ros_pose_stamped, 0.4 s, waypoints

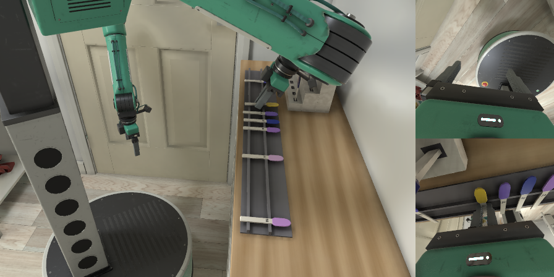R 491 -156 865, -35 26 -90, -57 -82 -1, 11. L 175 252 526, 0 0 -100, -2 -100 0, 110. Camera -77 -839 1412, 39 68 -62, 88 -48 1
right_pose: {position: {x: 0.4906, y: -0.1556, z: 0.8654}, orientation: {x: -0.930, y: 0.292, z: 0.212, w: 0.072}}
right_gripper: {position: 0.0109}
left_pose: {position: {x: 0.1751, y: 0.2525, z: 0.5260}, orientation: {x: 1.000, y: -0.008, z: 0.001, w: 0.000}}
left_gripper: {position: 0.1100}

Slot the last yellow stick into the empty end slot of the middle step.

right_pose: {position: {x: 0.5485, y: -0.0931, z: 0.9239}, orientation: {x: -0.954, y: 0.299, z: 0.009, w: 0.007}}
right_gripper: {position: 0.0079}
left_pose: {position: {x: 0.1749, y: 0.2525, z: 0.5260}, orientation: {x: 1.000, y: -0.007, z: 0.001, w: 0.000}}
